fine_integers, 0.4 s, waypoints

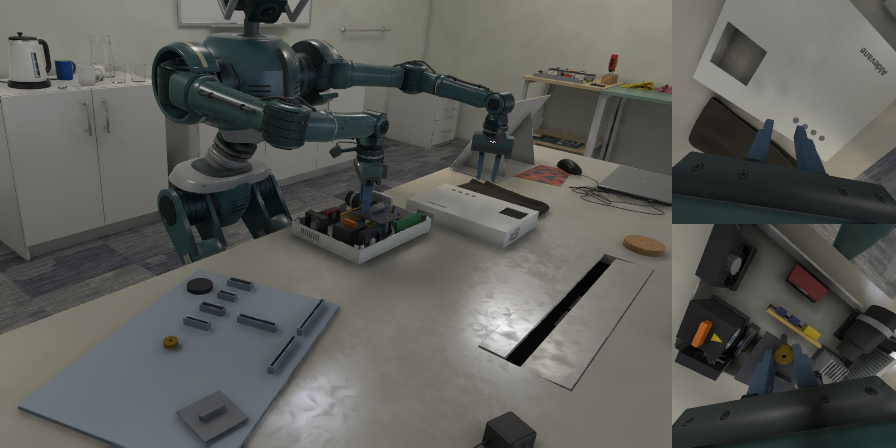R 355 95 81, 0 0 -100, -73 68 0, 24. L 495 485 117, 0 0 -100, -92 -38 0, 30. Base. Camera 1099 -959 578, -57 72 -40, 76 64 7
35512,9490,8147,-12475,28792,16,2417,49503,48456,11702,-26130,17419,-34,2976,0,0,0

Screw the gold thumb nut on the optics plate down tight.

35510,9491,8148,-10755,29473,10,1653,49497,48463,11704,-26131,17418,-36,2976,-1,1,0
